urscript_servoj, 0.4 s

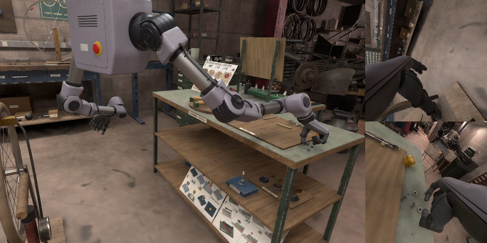R joints 20 41 64 16 -58 37, 516 -678 825, 1 -1 -100, 68 -74 2, 10, tips 16 29 108, 22 64 110, 5 44 74, -11 40 66, -27 38 60. L joints -20 12 95 -24 -95 69, 189 445 667, -52 1 -85, -22 -97 12, 96, tips 15 12 123, 26 -105 124, 5 -106 125, -16 -106 122, -40 -102 103. Torso joints 433. Base. Camera -548 -803 1232, 74 58 -33, 63 -77 4
servoj([0.3450, 0.7090, 1.1216, 0.2745, -1.0075, 0.6540]) # right
rq_move(229) # right
set_thumb([0.016, 0.029, 0.108]) # right
set_index([0.022, 0.064, 0.110]) # right
set_middle([0.005, 0.044, 0.074]) # right
set_ring([-0.011, 0.040, 0.066]) # right
set_little([-0.027, 0.038, 0.060]) # right
servoj([-0.3464, 0.2098, 1.6533, -0.4240, -1.6589, 1.2093]) # left
rq_move(0) # left
set_thumb([0.015, 0.012, 0.123]) # left
set_index([0.026, -0.105, 0.124]) # left
set_middle([0.005, -0.106, 0.125]) # left
set_ring([-0.016, -0.106, 0.122]) # left
set_little([-0.040, -0.102, 0.103]) # left
set_torso([0.433])
set_base([0.000, 0.000, 0.0000])

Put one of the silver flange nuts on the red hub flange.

servoj([0.3555, 0.6720, 1.0488, 0.2317, -0.9495, 0.6692]) # right
set_index([0.023, 0.064, 0.110]) # right
set_middle([0.005, 0.044, 0.075]) # right
set_ring([-0.011, 0.039, 0.066]) # right
set_little([-0.027, 0.038, 0.059]) # right
set_base([0.000, 0.000, 0.0001])
